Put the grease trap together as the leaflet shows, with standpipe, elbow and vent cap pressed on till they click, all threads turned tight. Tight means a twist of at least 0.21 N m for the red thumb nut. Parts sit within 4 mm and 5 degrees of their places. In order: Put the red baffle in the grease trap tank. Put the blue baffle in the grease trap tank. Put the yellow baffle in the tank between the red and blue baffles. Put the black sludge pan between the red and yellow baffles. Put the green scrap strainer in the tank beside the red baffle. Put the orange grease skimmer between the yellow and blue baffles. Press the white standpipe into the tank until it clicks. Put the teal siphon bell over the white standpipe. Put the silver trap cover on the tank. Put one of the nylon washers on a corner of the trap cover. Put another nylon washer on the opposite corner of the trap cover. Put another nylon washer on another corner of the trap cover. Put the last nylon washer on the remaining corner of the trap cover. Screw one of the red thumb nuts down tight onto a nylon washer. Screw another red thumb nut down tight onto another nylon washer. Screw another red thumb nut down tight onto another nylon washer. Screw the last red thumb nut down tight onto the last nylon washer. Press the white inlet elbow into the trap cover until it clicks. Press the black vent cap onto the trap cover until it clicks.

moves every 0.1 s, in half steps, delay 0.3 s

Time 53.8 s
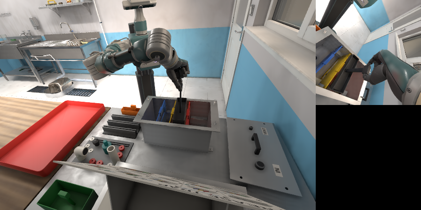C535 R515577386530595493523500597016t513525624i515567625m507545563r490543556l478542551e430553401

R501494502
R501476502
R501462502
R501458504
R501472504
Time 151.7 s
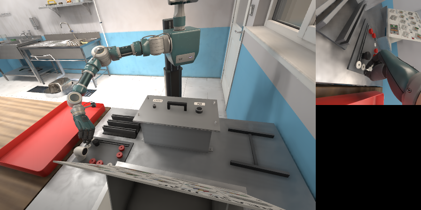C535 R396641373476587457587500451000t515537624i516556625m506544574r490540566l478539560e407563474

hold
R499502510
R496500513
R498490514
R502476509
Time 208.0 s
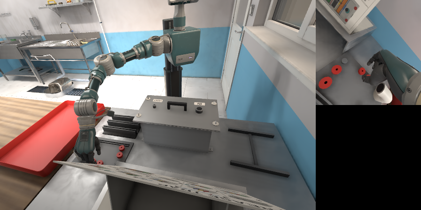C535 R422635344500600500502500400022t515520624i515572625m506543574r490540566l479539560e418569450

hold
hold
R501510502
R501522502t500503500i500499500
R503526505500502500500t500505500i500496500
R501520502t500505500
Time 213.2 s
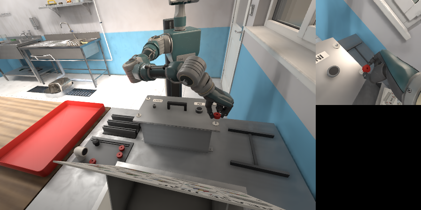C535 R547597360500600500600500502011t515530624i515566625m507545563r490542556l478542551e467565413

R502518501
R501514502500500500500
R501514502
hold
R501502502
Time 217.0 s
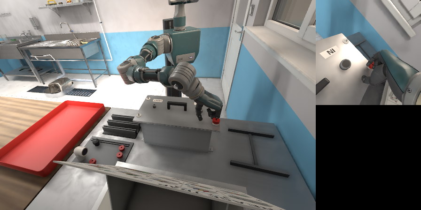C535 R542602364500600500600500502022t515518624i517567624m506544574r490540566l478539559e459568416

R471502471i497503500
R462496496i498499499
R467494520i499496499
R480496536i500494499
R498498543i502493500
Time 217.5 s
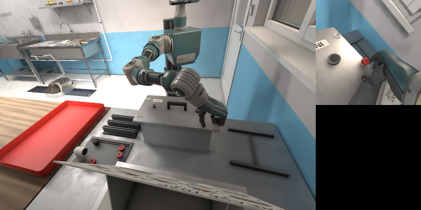C535 R540603355500600501600500502029t515518624i515581626m506544574r490540566l478539559e466568413

R519500545i502496500
R538502529e507498498
R545504510i501503501
R542502489i500507501
R531502471i498512502
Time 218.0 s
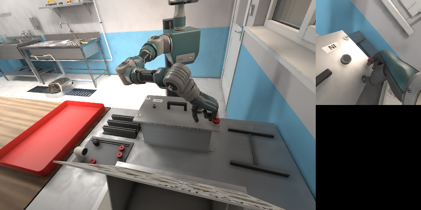C535 R537602362500600500600500501024t515518624i515570624m506544574r490540566l478539559e457569417

R512502458i498515502
R495500449i496521503
R478502450i494524503
R472504457i491524502
R472504474i488521500
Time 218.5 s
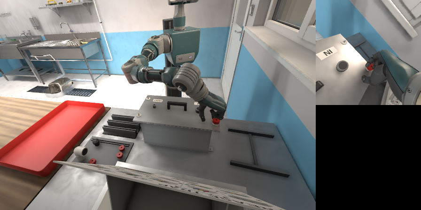C535 R542602362499600502600501504020t515518624i521562623m506544574r490540566l478539559e464568414

R481504493i485515499
R499504510i482508498
R516502519i482503498
R532502511i486500498
R542502497i488500498e516496494
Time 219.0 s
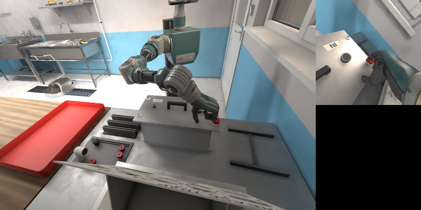C535 R536602361500600502600500506031t515518624i523585626m506544574r490540566l478539559e461569415

R541500478i491502499e530492490
R534500466i492501499e537490487
R529500479i494496499
R525496499i500493499
R517496507i502493499
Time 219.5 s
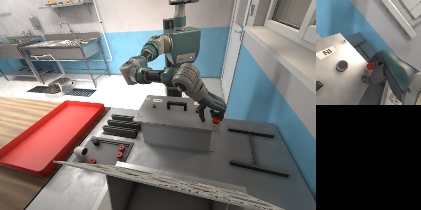C535 R544603361500600501600500503031t515518624i512584626m506544574r490540566l478539559e462568415

Ri502494500
hold
hold
hold
hold
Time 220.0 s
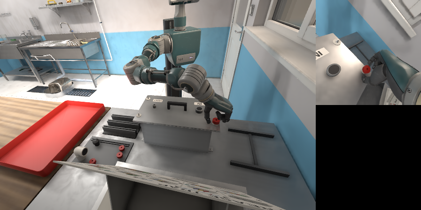C535 R548603359500600500600500502027t515518624i514577625m506544574r490540566l478539559e467567413

R489498503
R479498500
R474498489
R477498479
R470498479i500496499
R464498494i500494499
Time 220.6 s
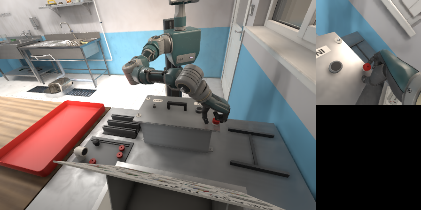C535 R545603359500600500600500502028t515518624i515577626m506544574r490540566l478539559e465568414

R465500515i501493499
R474498532i501492500
R494498544i502492500
R516500546i502496500
R535502530
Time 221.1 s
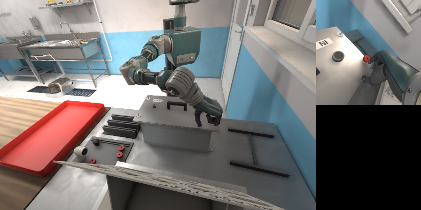C535 R537603356500600500600500501028t515518624i513578625m506544574r490540566l478539559e462568415

R541502509i501502500
R539500488i500506501
R529500471i498510502
R509500459i498513502e530488490
R491500450i495518503e519486493
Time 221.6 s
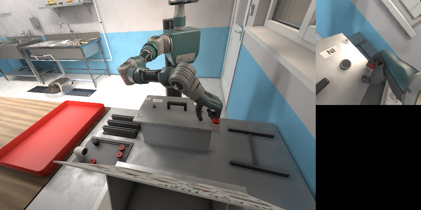C535 R541603364500600500600500502021t515518624i517565624m506544574r490540566l478539559e459569416

R470504459i495509500e498494501
R460500489498502499500i496501500
R464494519i499497499
R477494537i501494499
R498498543i502492499
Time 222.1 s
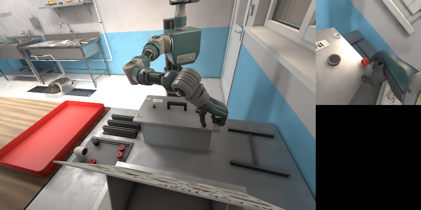C535 R541604355500600501600500502029t515518624i514581626m506544574r490540566l478539559e466567413

R520498547i502495500
R538500529
R545502510i501503501
R543504487i500506501
R533504470i499511502
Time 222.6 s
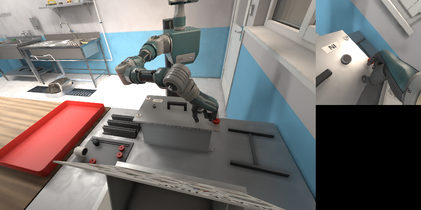C535 R537602363501600499600499501024t515518624i515570624m506544574r490540566l478539559e457568417

R512502456i498513502
R487504451i496509501
R466500472
R459494499i499498500
R463494523i500496499
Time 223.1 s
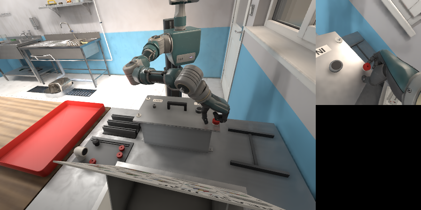C535 R545603357500600500600500502028t515518624i516578626m506544574r490540566l478539559e466568414

R475498537i501495499e459498514
R498502545i501496499
R520502547i501498500
R541502532
R549502511
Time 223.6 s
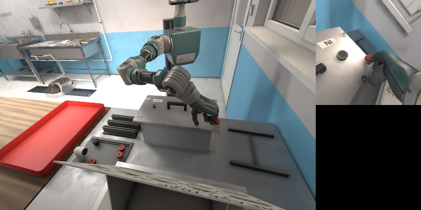C535 R535603359500600500600500501026t515518624i514575625m506544574r490540566l478539559e459568416

R545500486i500504501
R534502468i499508501
R511500453i498511501
R485500448i496510501
R467500470
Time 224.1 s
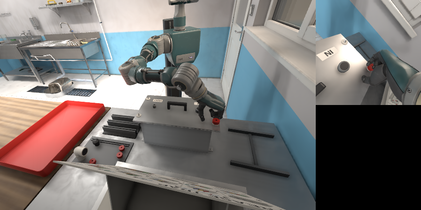C535 R544603363500600500600500503023t515518624i518567624m506544574r490540566l478539559e461569415

R457498497i499499500
R463496523i500496500
R475496539e456498515
R497500547i501496500
R520502549i502497500
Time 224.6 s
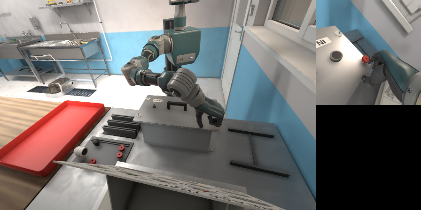C535 R538603355500600500600500502028t515518624i514579626m506544574r490540566l478539559e464568414

R539502531
R549502511i501502500
R547502486i500505500
R538500469i499507500
R528498473i498510501
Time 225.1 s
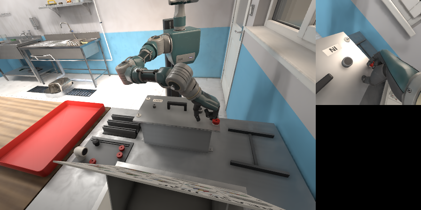C535 R540603364500600500600500502024t515518624i516571625m506544574r490540566l478539559e457569417

R522500479i496510501
Ri498502500
Ri499499500
hold
Ri500498500
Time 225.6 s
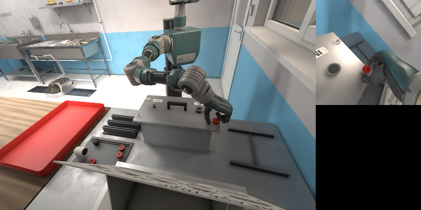C535 R548604359500600500600500502028t515518624i515578625m506544574r490540566l478539559e467568413

hold
hold
Rt500505500i500495500
hold
Ri500495500
Rt500504500i500495500
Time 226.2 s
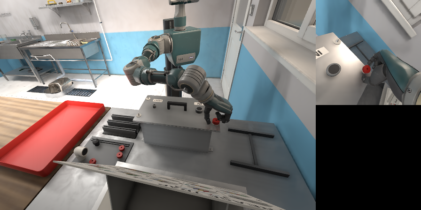C535 R548604359500600500600500502027t515518624i515576625m506544574r490540566l478539559e466568413

Ri500495500
Rt500503500i500495500
Rt500504500i500494500
Rt500504500i500494500
Rt500504500i500494500
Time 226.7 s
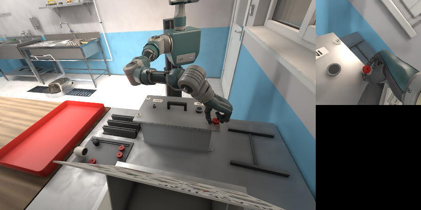C535 R548604359500600500600500502017t515525624i515569626m506544574r490540566l478539559e466568413

Rt500499500i500498499
Rt501512497i502486496m500500499r500500499l501500499
Rt502525491i504474490m501500497r500500497l501500497
Rt504534486i506466484
Rm500500497r500500497
R501498502500508500500t504533486m500500497r500500497l501501497
R501498504500522500500i506467484m500500497
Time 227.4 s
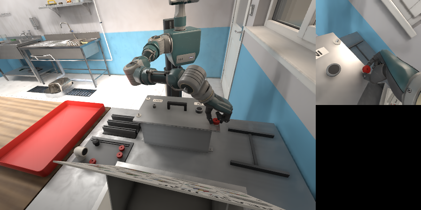C535 R548604359500600500600500502011t515529624i515564625m506544573r490540565l479539558e467568413

R501496504500532500500m500500497r500500497
R501496502500536500500m500500497r500500497l500500498
R501496502500536500500
R501496502500536500500t508533486m500500497r499501498l500500498
R500496500500538500500
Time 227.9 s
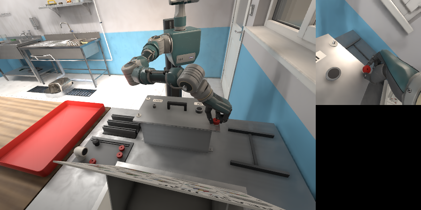C535 R548604360500600500599500489009t513530624i516564625m507544568r491540560l480540554e464568414

R500496500500538500500t512533486m500500497r499501498l500501499
R501496502500538500500
R501496502500536500500
R501496502500532500500t514533486i505468485m500501499r500502499l500501499
R501496502500522500500
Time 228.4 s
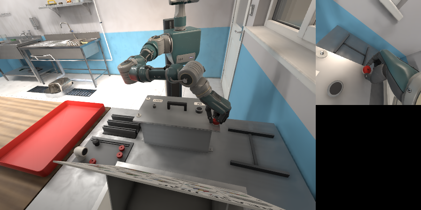C535 R548604360500600500591500458009t509530624i517563625m507544564r490541557l479540552e459567416

R501496502500516500500
R501496502500514500500t516533485
R499496502500514500500
R501496502500514500500
R501496504499512502500
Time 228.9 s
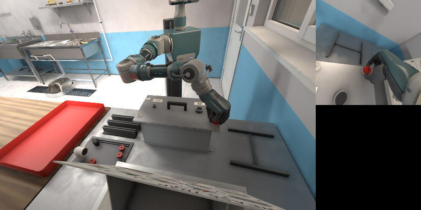C535 R548604360500600500578500438010t509530624i517563625m507545562r490543556l478542551e458566416

R501496504499512502500t516534485
R501496504500514500500
R501496504500514500500
R501496504500514500500
R501496504500514500500t517534485
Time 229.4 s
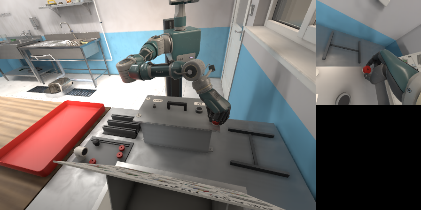C535 R548604360500600500571500430010t510529624i516563625m507545562r490543556l478542551e458566416

R503496505500518500500
R503496505499528502500
R501498504500498500500
Rt518534485i505469486
hold
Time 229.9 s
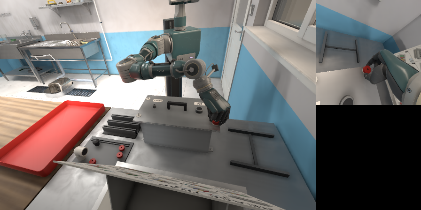C535 R548604359500600500562500422010t511529624i516563625m507545562r490543556l478542551e458565416

hold
R503498505
Rt514528489i504474490
R503500505t506511497i501490497
Rt500499500i500501500
hold
R501496502t501498500i500501500
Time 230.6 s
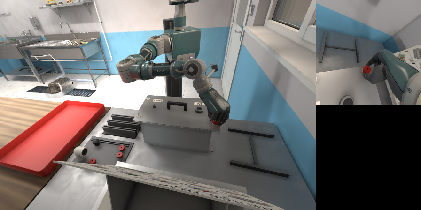C535 R547604359501600500563500423011t513529624i516564626m507545562r490543556l478542551e458566416

R501482502t502498500i500502500
R499466502t501497500i500502500
R491462502500498500500t502492500i500508500m500499504r500499504l500499503
R475470501500496500500t501494500i499506499m500498507
R444480499500494500500t501497500m500499508r500498507l501498506
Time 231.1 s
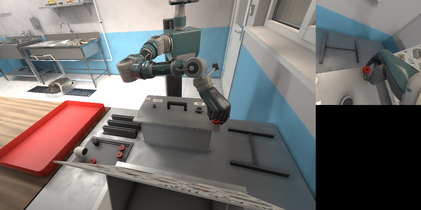C535 R548602360501600500563500422016t513526624i516567626m507545562r490543556l478542551e458565416

R418490498498492499500t501500500i499500500m500499507l500499503
R399500497498492499500m500500505r500500503e427502540
R393504497499492502500r500500502l500500502
R391508497499492502500r500500502
R393512497500490500500m500501501
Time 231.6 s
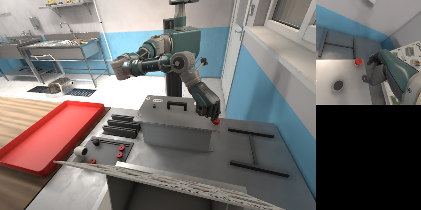C535 R534596359501600500567499425023t514520624i515573625m507543572r490541563l478540556e450564419

R391512497500490500500r500500502l501500502
R391512497499492502500r500499501
R391512497499492502500
R391512497499492502500
R391512495500492500500
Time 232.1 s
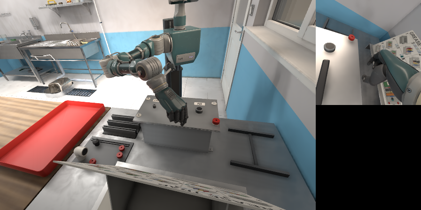C535 R506599357501600500572499431023t515520624i515573626m507544574r490541565l479539559e433565431

R393512496500492500500
R393516497499492502500
R393520497499492502500
R395530496499490502500e488500515
R399540497499490502500e491500510
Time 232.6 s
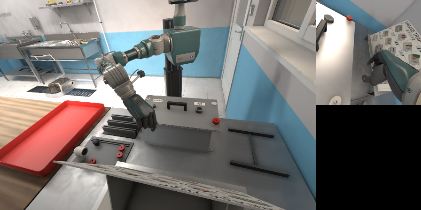C535 R477603356501600500577499437023t515520624i515573626m507544574r490540566l479539559e423566442

R407552497499490502500
R418564498499488502500
R434582498499488502500
R452592499499490502500
R475584501499492502500
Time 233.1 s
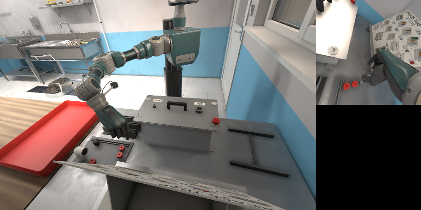C535 R451613354501600500583499444023t515520624i515573626m507544574r490540566l479539559e420566447

R489568503499494502500
R497548503
R499534504
R501518502
R503506503500500500500
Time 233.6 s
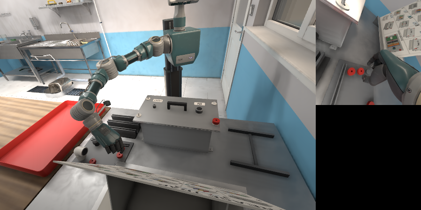C535 R442634354500600500587500450023t515520624i515573626m507544574r490540566l479539559e422573444

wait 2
R501498502
hold
R501504502
R503514503
R503524503500498500500t500504501i500494500
